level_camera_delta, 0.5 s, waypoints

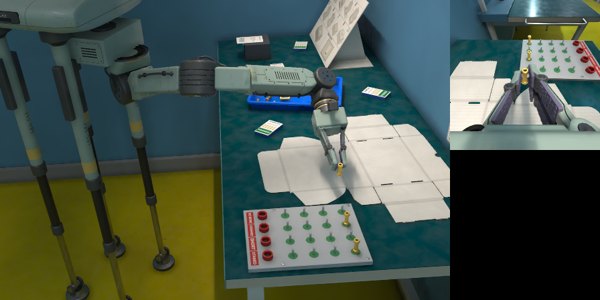R 247 734 1094, 7 52 -85, -100 2 -7, 13. Base. Camera 839, -3 53 85, 100 7 0

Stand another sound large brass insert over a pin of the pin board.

R496529427478505501495 B500500500
